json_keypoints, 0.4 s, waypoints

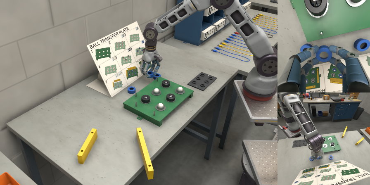R 897 -80 63, 0 0 -100, 76 66 0, 25, tips 19 -20 146, 18 21 146, -18 21 146, -18 -20 146. Base. Camera 925 1269 892, 2 -81 -58, -100 -3 1
{"arm": {"points": [898.0, -79.7, 182.7, 880.4, -94.6, 62.8, 914.4, -65.1, 62.6], "thumb": [19.0, -19.6, 145.9], "index": [18.4, 21.5, 145.7], "middle": [-18.4, 20.8, 145.9], "ring": [-18.4, -20.0, 145.9]}, "base": [0.0, 0.0, 0.000]}

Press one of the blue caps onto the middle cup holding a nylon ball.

{"arm": {"points": [880.1, 1.9, 223.1, 869.7, -9.7, 103.1, 890.2, 12.8, 103.0], "thumb": [18.0, -1.5, 137.9], "index": [18.4, -6.0, 134.2], "middle": [-18.4, -7.2, 133.9], "ring": [-18.4, 6.5, 134.4]}, "base": [0.1, 0.1, 0.000]}
